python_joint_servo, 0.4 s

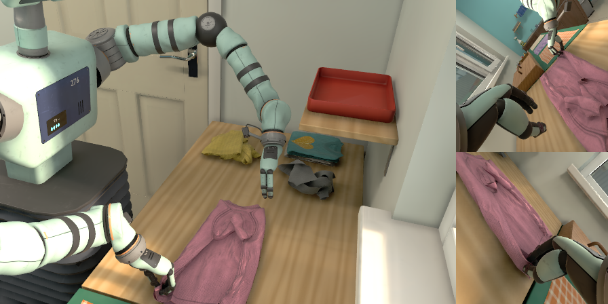R joints 73 65 -100 126 41 -70 117, 420 -187 25, -5 -1 -100, 99 13 -5, 0, tips 14 37 102, 18 48 105, 3 48 104. L joints 110 42 -132 74 10 38 62, 594 96 133, 12 -13 -98, -14 98 -14, 28, tips 12 -19 105, 17 -59 105, 3 -59 105. Torso joints 227. Base. Camera 719 -689 723, -24 82 -52, 95 30 2
right.servo_j([1.282, 1.137, -1.738, 2.205, 0.716, -1.227, 2.034])
right.gripper.move(0.000)
right.move_thumb(0.014, 0.037, 0.102)
right.move_index(0.018, 0.048, 0.105)
right.move_middle(0.003, 0.048, 0.104)
left.servo_j([1.917, 0.735, -2.305, 1.284, 0.168, 0.668, 1.081])
left.gripper.move(0.028)
left.move_thumb(0.012, -0.019, 0.105)
left.move_index(0.017, -0.059, 0.105)
left.move_middle(0.003, -0.059, 0.105)
torso.move(0.227)
base.move(0.000, 0.000, 0.000)

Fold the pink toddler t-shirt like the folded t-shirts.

right.servo_j([1.469, 1.111, -1.787, 2.080, 1.124, -1.099, 1.771])
right.move_thumb(0.015, 0.049, 0.097)
right.move_index(0.017, 0.038, 0.101)
right.move_middle(0.004, 0.044, 0.102)
left.servo_j([1.915, 0.734, -2.304, 1.283, 0.168, 0.668, 1.081])
left.move_thumb(0.013, -0.019, 0.105)
